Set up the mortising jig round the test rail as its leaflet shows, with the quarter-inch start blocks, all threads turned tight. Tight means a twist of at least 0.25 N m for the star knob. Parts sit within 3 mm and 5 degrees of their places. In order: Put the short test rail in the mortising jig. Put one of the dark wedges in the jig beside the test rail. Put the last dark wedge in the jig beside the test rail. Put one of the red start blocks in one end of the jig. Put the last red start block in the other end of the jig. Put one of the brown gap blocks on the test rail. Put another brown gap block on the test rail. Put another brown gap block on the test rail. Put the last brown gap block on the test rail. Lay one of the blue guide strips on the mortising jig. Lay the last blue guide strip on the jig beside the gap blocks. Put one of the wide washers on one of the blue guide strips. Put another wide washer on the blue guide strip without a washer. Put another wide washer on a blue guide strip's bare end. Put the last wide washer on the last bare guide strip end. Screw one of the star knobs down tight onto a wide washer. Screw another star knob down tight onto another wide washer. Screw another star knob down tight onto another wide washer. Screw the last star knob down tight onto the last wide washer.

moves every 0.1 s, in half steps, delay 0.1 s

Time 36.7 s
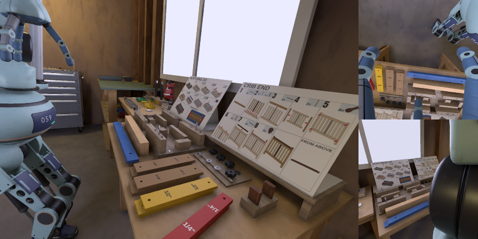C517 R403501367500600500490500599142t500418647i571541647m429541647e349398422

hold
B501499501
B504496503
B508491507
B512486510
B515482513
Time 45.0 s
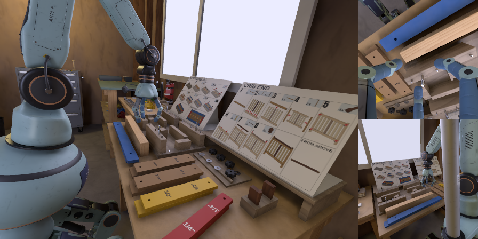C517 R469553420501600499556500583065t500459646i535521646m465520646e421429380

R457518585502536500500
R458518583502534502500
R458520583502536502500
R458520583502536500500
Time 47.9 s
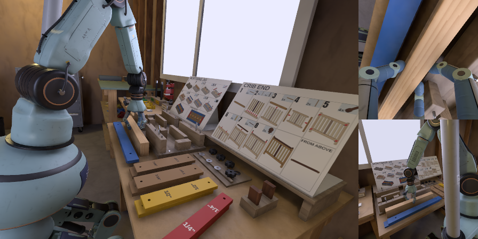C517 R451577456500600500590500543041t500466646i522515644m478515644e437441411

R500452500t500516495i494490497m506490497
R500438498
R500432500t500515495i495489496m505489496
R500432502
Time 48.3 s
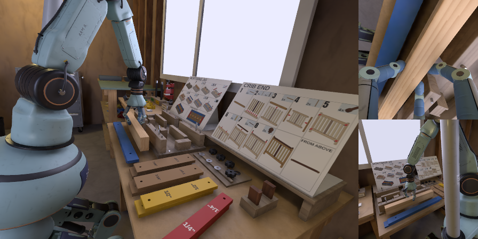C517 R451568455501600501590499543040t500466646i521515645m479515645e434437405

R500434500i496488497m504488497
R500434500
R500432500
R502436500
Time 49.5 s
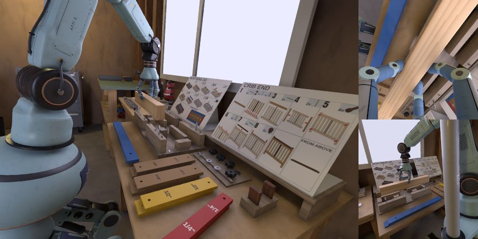C517 R468537464500600501590500544041t500464647i521513645m478513645e431434396

R581536546
R565560536
R541574523t500517495i490494495m511493495
R520570511
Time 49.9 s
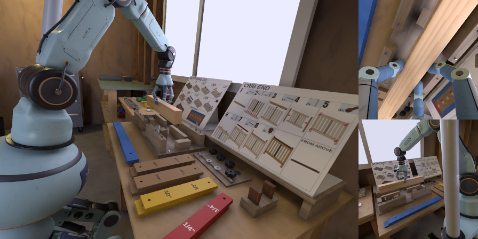C517 R485545474499600500589501545041t500464647i521513645m478513645e442443410

R506554502
R500530498i494491496m506491496
hold
R498498500i496490497m504490496
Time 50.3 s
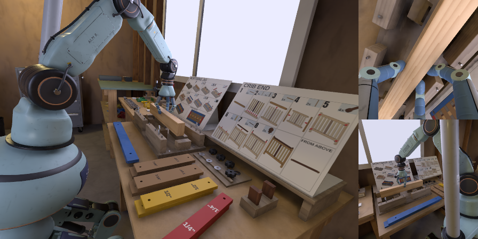C517 R488558475500600500589500545037t500466647i518515644m483515644e447448415

hold
hold
hold
R500496498498498500500i496489497m503489497
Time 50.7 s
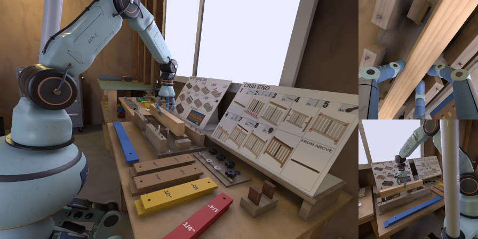C517 R488558475500600501589500545037t500466647i518514644m483514644e447448415

R498496498496498500500
R498504500494500500500
R498512502494500498500
R498516504
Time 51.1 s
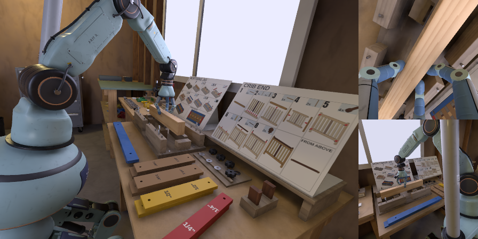C517 R488558475500600498589501545037t500465647i518514644m482514644e447448416

R498514504i498489497m503490497
R500512502502500502500
R500510500504500502500
R502512496504500502500m502489497
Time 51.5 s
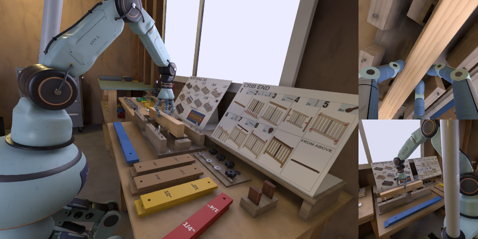C517 R487562475501600497589501546037t500465647i518514644m482514644e448450418

R502514496504500502500
R500520498504500502500i493493497m507493497
R500524498
R502528498
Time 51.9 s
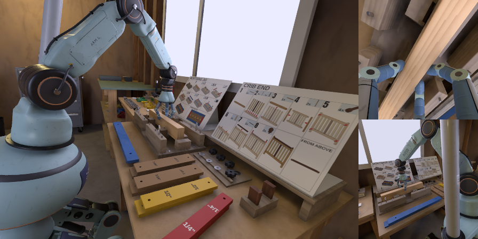C517 R488566475500600500589500546037t500465647i518514644m482514644e449451418

R502526500
R502516500
Ri495491496m505491496
hold
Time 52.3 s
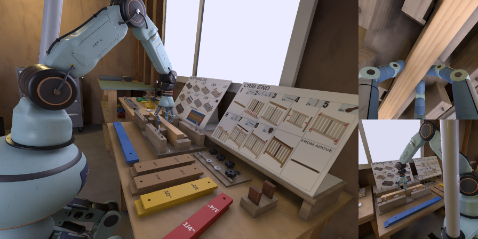C517 R488572475499600500589500546036t500466647i517515644m484514644e451454420

hold
R500500500t500508498i498495499m502496499
Rt500501500i500500501m500500501
Rt500498500i502501500m498501500
Rt500496500i504502500m496502500
Rt500493499i512505501m488505501
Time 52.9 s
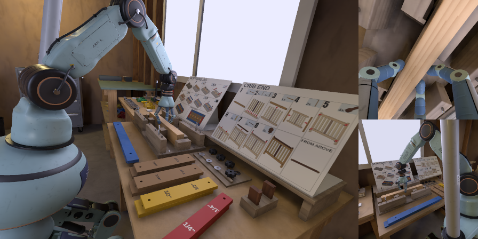C517 R488572475500600500589500546039t500464648i517516645m483515644e451454420

Ri515505502m485505502
Rt500500499i511503502m489503502
Rt500503500i506500501m494501501
R500486500t500504500
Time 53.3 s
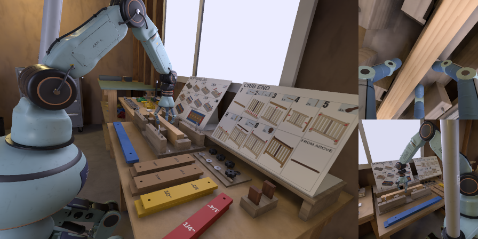C517 R488572475499600500589500546060t500458647i530520646m470520646e451454420

R500460498m498499500
R511446480t500511500i490494500m509493500
R527450453t500512500i490494500
R540464429t500503500i499499500m501499500
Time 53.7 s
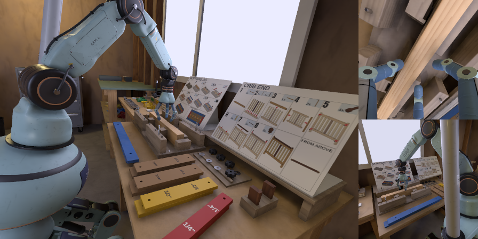C517 R489565473500600500589500546055t500464647i531518647m469518646e449450416

R546484417t500505498i494496498m506497498
R551496413t500503500i498498500m503499500
R551502413t500506499i493496499m506497499
R551500409t500508497i490494496m510494496
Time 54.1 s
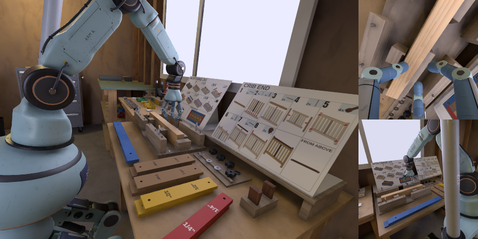C517 R499560456499600501589500546038t500473646i523513646m477514645e450445407

R551500411t500499501i501501501m499501501
R553500410t500498502m497502502
R553500412
R551500413i502501501m498501501
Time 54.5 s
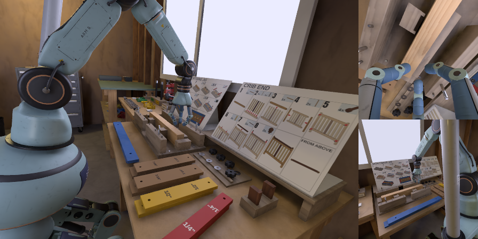C517 R510560436499600501589500546032t500475646i521512646m479512646e453444399

R549500413
R551500411
R551502409
R551504409498500498500
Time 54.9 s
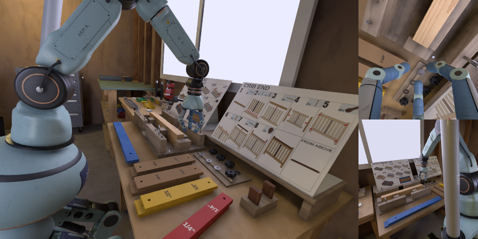C517 R521560416499600501589500546035t500474647i523513647m478513647e457445393

R551506413
R551508411
R551510411
R553510412
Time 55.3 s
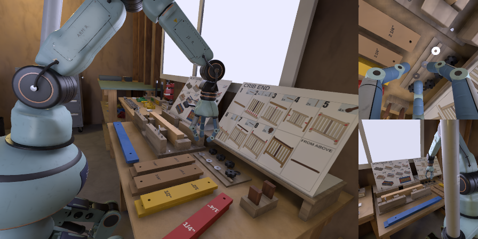C517 R532561396500600500589500546035t500474647i523513647m478513647e463448387

R551510411
R551508411
R551508411
R551510413
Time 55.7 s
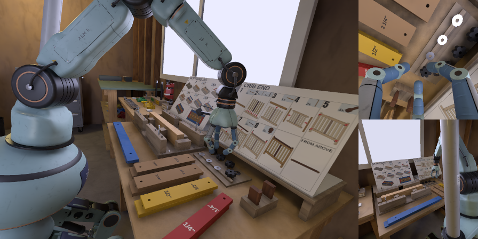C517 R543563376500600500589500546035t500474647i523513647m478513647e471454379

R551510413500502498500
R551510413
R549508413
R542508423
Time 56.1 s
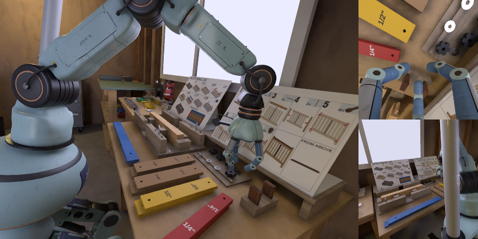C517 R554565356500600501589500545035t500474647i523513647m478513647e479462370

R534506439
R521504463
R510502484
hold
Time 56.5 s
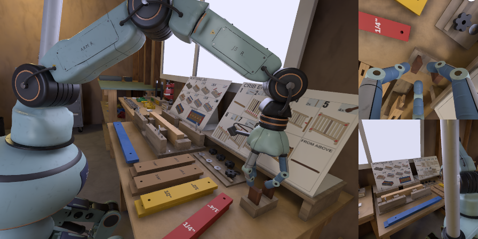C517 R562567343500600501589500545035t500474647i523513647m478513647e484470363

hold
R500514502
R500530502
R500532500
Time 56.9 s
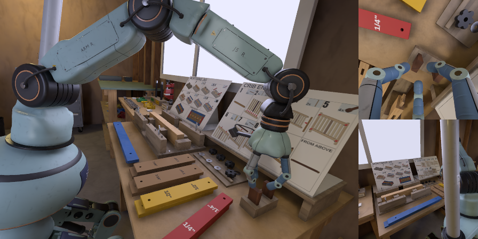C517 R562568343501600500589499545035t500474647i523513647m478513647e485471363

R500528500
R500516500
hold
R500500500
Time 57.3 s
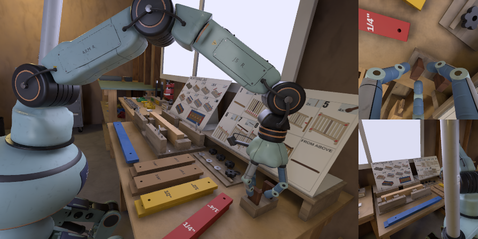C517 R562574343500600500589499545035t500474647i523513647m478513647e486473362

Rt500506500i495497500m504497500
hold
Rt500506500i495497500m504497500
Rt500506500i495497500m505498500
Rt500506500i495497500m505498500
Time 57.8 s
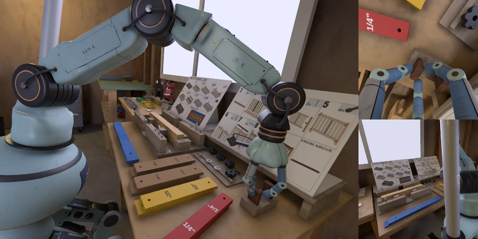C517 R562574343501600500589499545025t500480647i518510647m481511647e486473362

Rt500504500i497498500m505498500
Rt500505497i494496496m505496497
Rt500513493i484490490m514490491
Rt500521488i476485483m522485484
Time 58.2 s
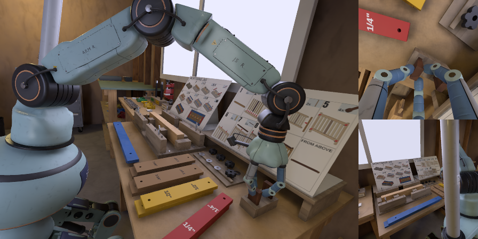C517 R562574343501600500589499545019t500483648i515509647m485510647e486473362

Rt500522487i479484485m521485485
R500486500t500523487i488485490m513486490
R502464502t500521488i485486488m515487488
R498448508
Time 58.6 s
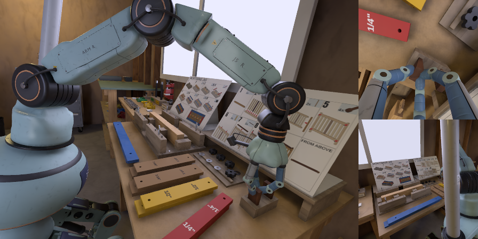C517 R562573343500600500589500545008t500484646i505508643m493508643e486473362

R489446518i485486487
R477456537
R460470561
R452478577502500500500
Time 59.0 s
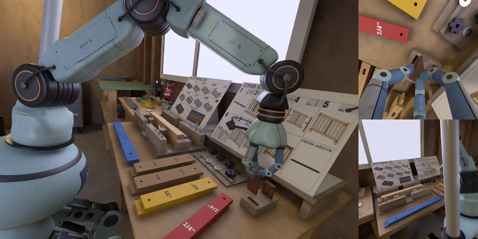C517 R559562347501600500589499545007t500484646i505508642m493508643e481465365

R447478584502500502500
R445478584502500502500
R445480586502500502500
R445480584504500502500
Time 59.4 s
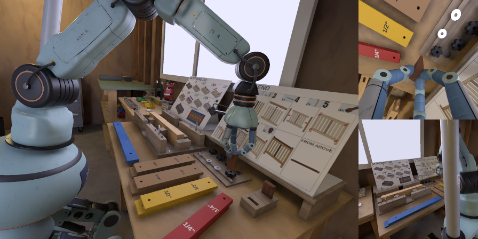C517 R548557365501600501589499545007t500484646i505508642m493508643e472454374

R447478584
R447478586502500502500
R447478586502500504500
R445478586
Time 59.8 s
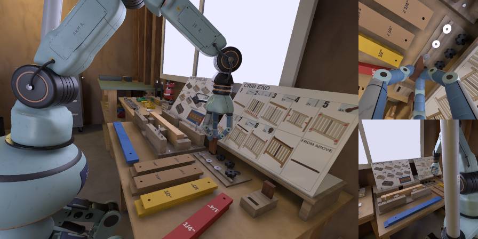C517 R537552384501600502589499545007t500484646i505508642m493508643e462446382

R445478584504500502500
R445480586
R445482586
R447488586502500502500
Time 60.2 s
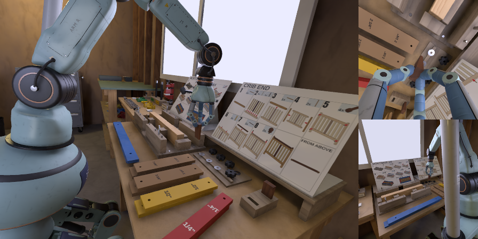C517 R525548404499600504589499545007t500484646i505508642m493508643e452441387

R447496586504500502500
R445498588
R445500588504500502500
R445500586
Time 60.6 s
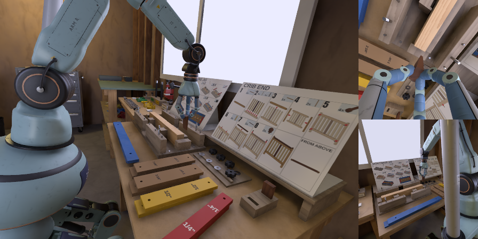C517 R513546423499600505589499545007t500484646i505508642m493508643e446438391

R445500586
R447500586504500502500
R447500586
R445500588
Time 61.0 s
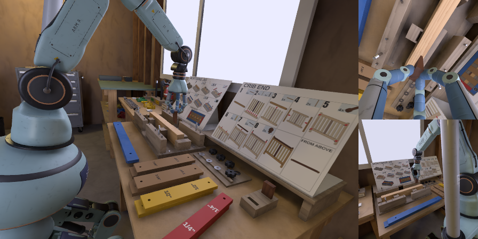C517 R499546445498600507589499545007t500484646i505508642m493508643e442438397

R445500586504500502500
R445500586
R445500588i486485488
R445500586504498502500
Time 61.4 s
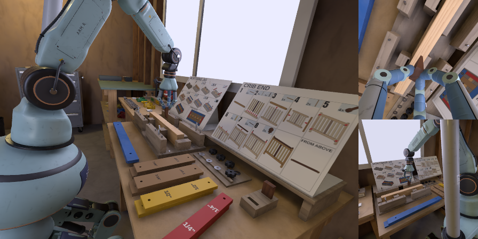C517 R489546463498600508589499545007t500484646i505508642m493508643e441439402

R447500586
R447500586504500502500
R447506584
R460518565502500502500
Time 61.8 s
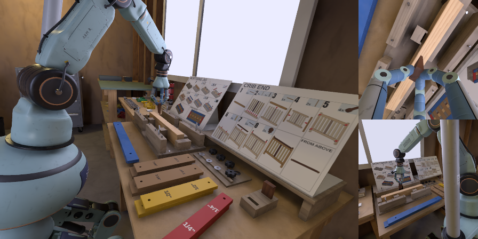C517 R477546482497600509589499545007t500484646i505508642m493508643e440442411

R479536533
R492536512
hold
R500502500
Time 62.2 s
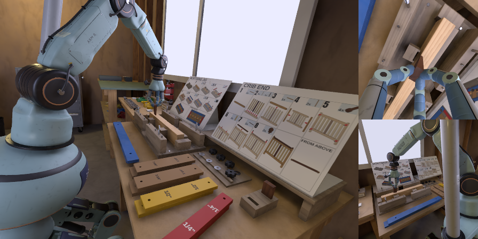C517 R471552492496599510589499545007t500484646i505508642m493508643e441447418

hold
hold
R500504498500498502500
R498508498
R498514500498498502500
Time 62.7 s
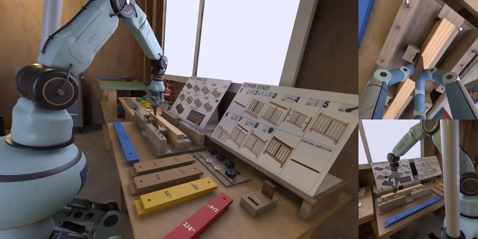C517 R471553492495599510589500546007t500484646i505508642m493508643e441447418

R498516500498498502500
R500518500498498502500i486484487m515486488
R500516500
R502512498
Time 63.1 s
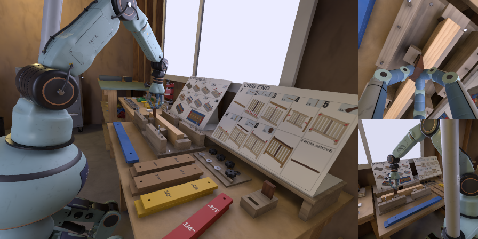C517 R470556492493599509588502547007t500484646i505508642m493508643e442448420

R502508498
R500504498
R500502498
R500504498498500498500
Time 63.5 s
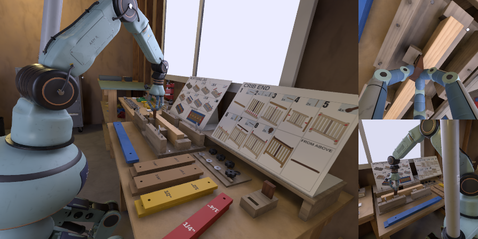C517 R471558491493599509588502547007t500484647i505508642m493508643e443449420

R500506502
R498506504496500498500
R498506504494500498500
R498510506492500496500
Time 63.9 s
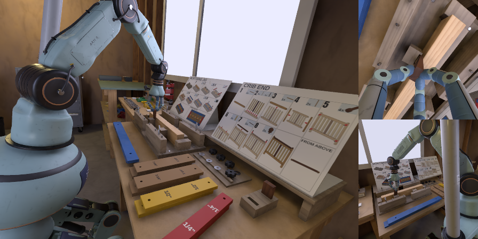C517 R471559491495600507588502547007t500484647i505508642m493508643e443450421

R498516508490500494500
R496526506492500496500
R498534504494500498500
R500532502
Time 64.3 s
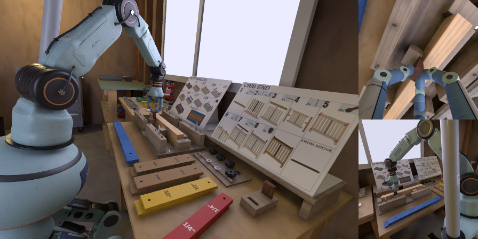C517 R470563493498600500588502547007t500484647i505508642m493508643e443453426

R500524502
R500512500
hold
Ri487483487m514486488
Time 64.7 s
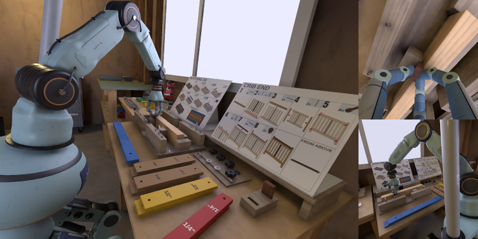C517 R470568493498600499588502547007t500484646i505508642m493508643e444456428

hold
Rt500517492i490487491m511490492
Rt500506498i496495498m504496498
Rt500499500i501500500m499500500
Rt500497500i503502500m497501500
Rt500495499i504502500m496502500
Rt500491499i513504502m488504502
Rt500493500i516505503m484505503
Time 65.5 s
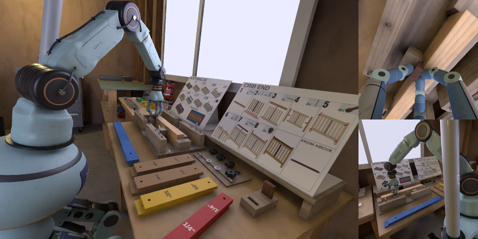C517 R470568493498600499588502547014t500480647i507510643m491510643e444456428

Rt500496500i514504503
R500498500i512503503m489503503
R504478496i509502503m492503503
R510458488i507501502m494502502
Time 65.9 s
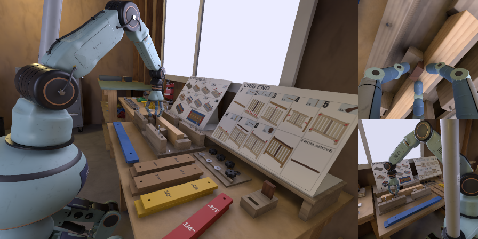C517 R470568493498600499588502547036t500474646i522514645m477513645e444455428

R529462461i499499500m502499500
R548478435i496499499m504498499
R558490422i495499499m505498499
R562498418500500498500
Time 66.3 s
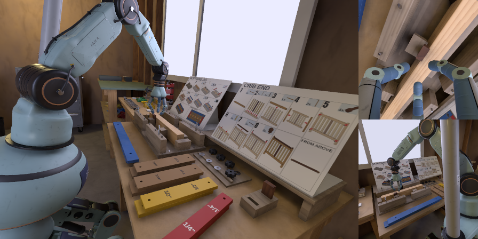C517 R476560484498600499588502547040t500474646i525514647m475514647e444450421

R562500418
R560500418
R563500416
R562500418
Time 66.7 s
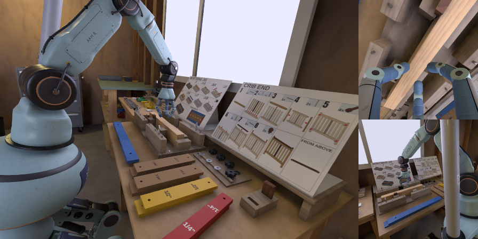C517 R490560466499600500588501547036t500474646i523513646m477513646e447446411

R562500418
R562500418
R560500420498502498500
R562500418
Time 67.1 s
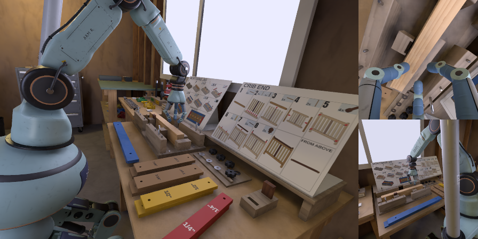C517 R503560448499600500588501547036t500474646i523513646m477513646e451445404

R562500418
R560500420
R560500420500500498500
R563500416
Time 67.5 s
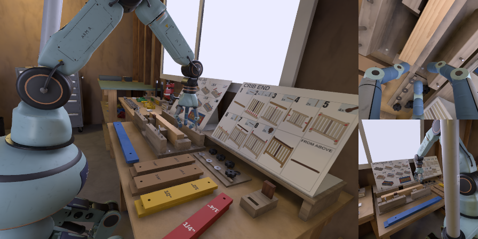C517 R517560429499600500589501546036t500474646i523513646m477513646e456446398

R563500416
R560504420
R562506420
R562506420
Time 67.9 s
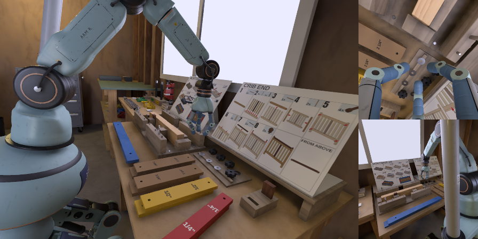C517 R530560410500600500589500546036t500474646i523513646m477513646e462448392

R562508418
R560510420500502498500
R560510418
R562508418
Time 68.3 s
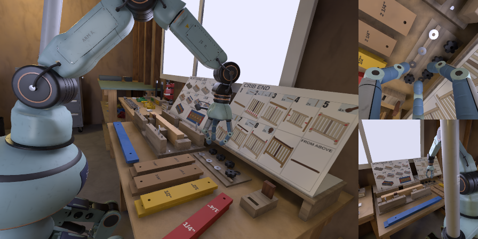C517 R544562392500600500589500546036t500474646i523513646m477513646e471454385

R562508420
R560510418
R560510418
R562510418
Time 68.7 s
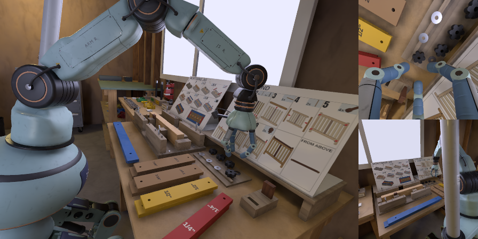C517 R558564374500600500589500546036t500474646i523513646m477513646e480463377

R562510420
R558510424
R546508437
R533506453
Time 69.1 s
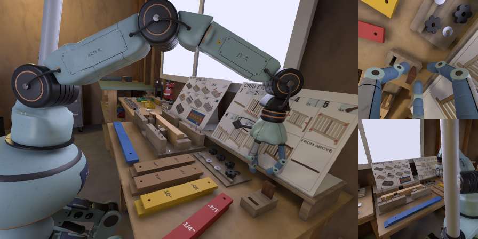C517 R571566356500600500589500546036t500474646i523513646m477513646e489477368

R519502477500500498500
hold
R500500500
hold
